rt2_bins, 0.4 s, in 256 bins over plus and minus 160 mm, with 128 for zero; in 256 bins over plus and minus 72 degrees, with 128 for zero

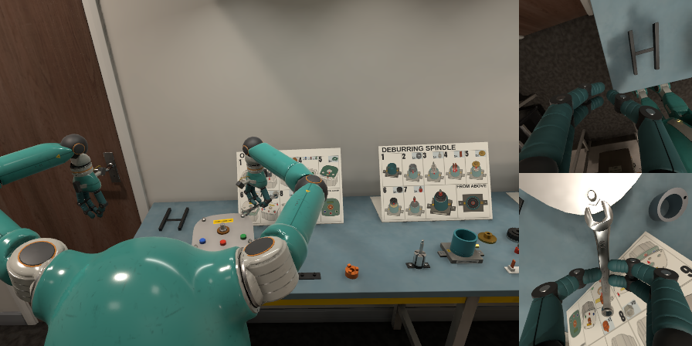R 603 -185 139, 1 -2 -100, 73 68 -1, 7, tips 0 -13 130, 12 11 132, -12 11 132. L 441 334 233, 0 0 -100, -31 -95 0, 3, tips 0 10 146, 12 -9 147, -12 -10 147. Base. Camera -464 -270 828, 89 6 -46, 4 -100 -6

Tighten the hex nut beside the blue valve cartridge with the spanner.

0 115 141 157 128 128 134 255 128 128 128 128 128 128 128 128 128 128 128 128 128 128 128 250 128 128 128 128 128 128 128 128 128 128 128 128
